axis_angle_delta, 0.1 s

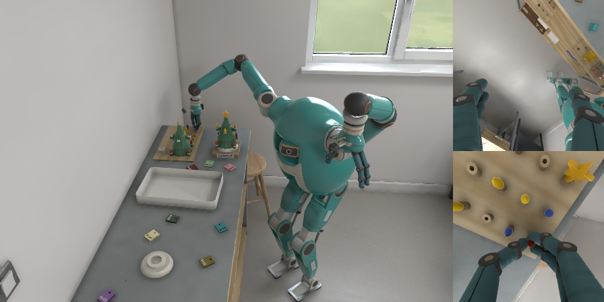R 272 -644 39, 0 -4 -100, -14 -99 4, 1, tips 0 -9 146, 12 9 147, -12 10 147. L 358 513 434, 0 0 -100, 0 -100 0, 126, tips 0 75 145, 12 -74 147, -12 -74 147. Base. Camera 1214 1164 1180, -45 -71 -55, -84 55 -3

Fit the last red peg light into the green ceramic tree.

right position: 0.1 0.1 1.2; rotation: 0.00 0.00 -1.00 0.5; gripper: 0.0; thumb: 0.0 0.5 -0.2; index: 0.0 -0.3 -0.1; middle: 0.0 -0.4 -0.1
left position: 0.0 0.0 0.0
base: 0.0 0.0 0.0
